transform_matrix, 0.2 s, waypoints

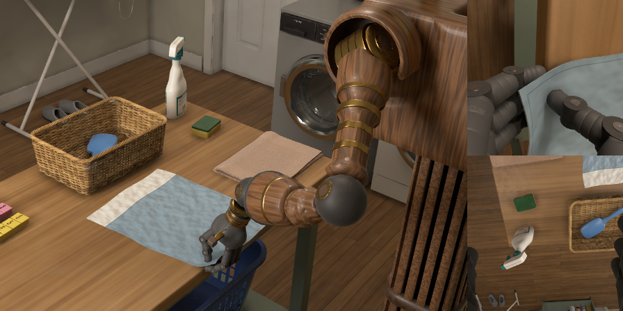R 672 31 568, 0 0 -100, 0 100 0, 126, tips 0 -75 145, 23 74 147, 0 74 147, -23 74 147. L 299 457 10, 33 19 -93, 94 -2 33, 3, tips 0 11 140, 23 -8 144, 0 -10 144, -23 -10 144. Camera -537 1539 1129, 51 -70 -51, -79 -61 5
right matrix: -1.000 0.000 0.000 0.672 0.000 1.000 0.001 0.031 0.000 0.001 -1.000 0.568; gripper: 0.126; thumb: 0.000 -0.075 0.145; index: 0.023 0.074 0.147; middle: 0.000 0.074 0.147; ring: -0.023 0.074 0.147
left matrix: -0.038 0.945 0.325 0.299 0.982 -0.024 0.186 0.457 0.183 0.327 -0.927 0.010; gripper: 0.003; thumb: 0.000 0.011 0.140; index: 0.023 -0.008 0.144; middle: 0.000 -0.010 0.144; ring: -0.023 -0.010 0.144

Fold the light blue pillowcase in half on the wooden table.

right matrix: -1.000 0.001 -0.001 0.672 0.001 1.000 0.000 0.032 0.001 0.000 -1.000 0.568
left matrix: -0.038 0.948 0.316 0.297 0.982 -0.023 0.187 0.459 0.185 0.318 -0.930 0.006; gripper: 0.008; thumb: 0.000 0.015 0.143; index: 0.023 -0.011 0.146; middle: 0.000 -0.011 0.146; ring: -0.023 -0.012 0.146
